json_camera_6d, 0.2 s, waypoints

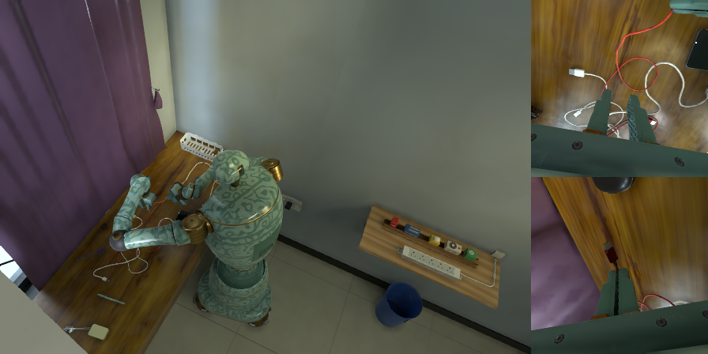R -522 108 2094, -75 17 64, 52 76 40, 2. L -607 151 1979, -11 59 80, 93 34 -12, 22. Base. Camera 2120, 12 -59 -80
{"right": {"position": [-0.522, 0.108, 2.094], "rotation": [0.419, -0.630, 0.653, 0.516, 0.757, 0.400], "gripper": 0.002}, "left": {"position": [-0.607, 0.151, 1.979], "rotation": [0.339, -0.735, 0.588, 0.934, 0.339, -0.115], "gripper": 0.022}, "base": [0.000, 0.000, 0.000]}

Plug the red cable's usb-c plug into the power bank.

{"right": {"position": [-0.523, 0.103, 2.089], "rotation": [0.366, -0.651, 0.665, 0.417, 0.754, 0.508], "gripper": 0.000}, "left": {"position": [-0.607, 0.151, 1.979], "rotation": [0.339, -0.734, 0.588, 0.934, 0.339, -0.115], "gripper": 0.022}, "base": [0.000, 0.000, 0.000]}
